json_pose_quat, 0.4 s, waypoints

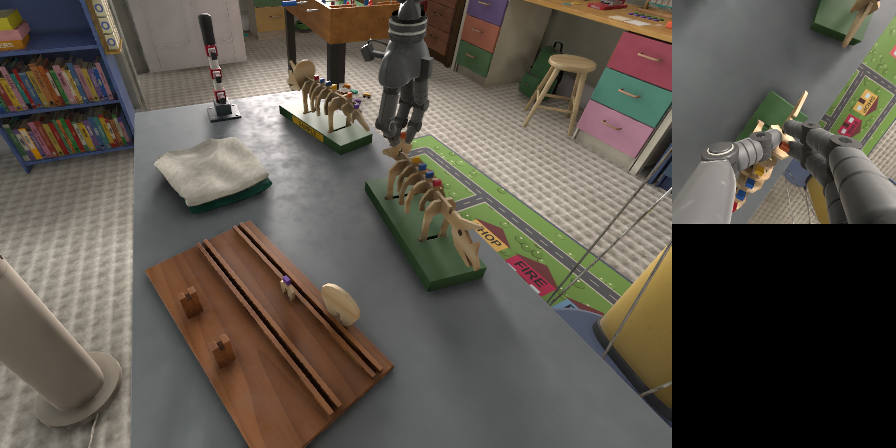R 650 -285 154, -8 -4 -100, -78 -62 8, 2, tips 0 -14 177, 15 9 177, -15 13 179. Camera 913 324 500, -17 -72 -67, -98 21 2
{"arm": {"position": [0.650, -0.285, 0.154], "rotation": [0.033, 0.899, -0.435, -0.027], "gripper": 0.002, "thumb": [0.000, -0.014, 0.177], "index": [0.015, 0.009, 0.177], "middle": [-0.015, 0.013, 0.179]}}

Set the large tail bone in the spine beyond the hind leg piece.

{"arm": {"gripper": 0.011, "thumb": [0.000, -0.019, 0.177], "index": [0.015, 0.014, 0.177], "middle": [-0.015, 0.017, 0.179]}}
